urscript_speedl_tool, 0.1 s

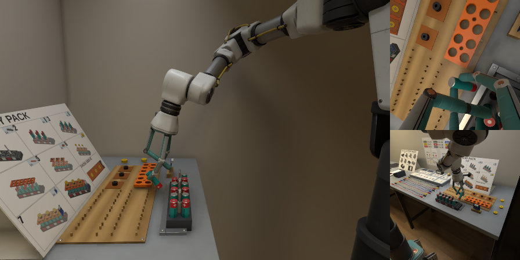R -130 279 629, -28 96 -2, 96 28 -4, 42, tips 0 53 154, 14 6 202, -13 5 202. Base. Camera 351, 1 21 98, 100 -5 0

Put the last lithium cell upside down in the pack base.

speedl(in_tool([-0.001, 0.007, 0.003, 0.02, 0.00, -0.07]), a=5)
rq_move(215)
set_thumb([0.000, 0.000, 0.000])
set_index([0.000, 0.000, 0.000])
set_middle([0.000, 0.000, 0.000])
set_base([0.000, 0.000, 0.00])
